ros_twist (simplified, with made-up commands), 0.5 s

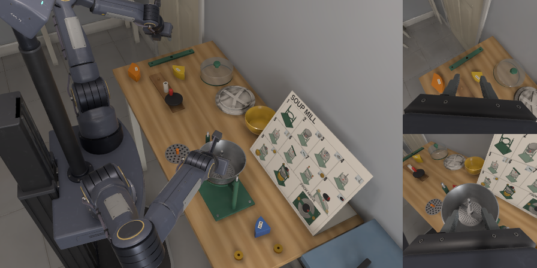R 421 -144 209, 44 53 -72, 77 -63 1, 54. L 391 529 239, 27 50 -82, 88 -48 0, 48. Base. Camera 152 -863 1225, 19 63 -76, 96 -28 0

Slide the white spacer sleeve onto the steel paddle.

right_twist: {linear: {x: -0.053, y: -0.191, z: -0.019}, angular: {x: -0.38, y: 0.32, z: 0.01}}
right_gripper: {position: 0.054}
left_twist: {linear: {x: -0.043, y: -0.150, z: -0.175}, angular: {x: -0.03, y: 0.02, z: 0.15}}
left_gripper: {position: 0.048}
cmd_vel: {linear: {x: 0.000, y: 0.000}, angular: {z: 0.000}}
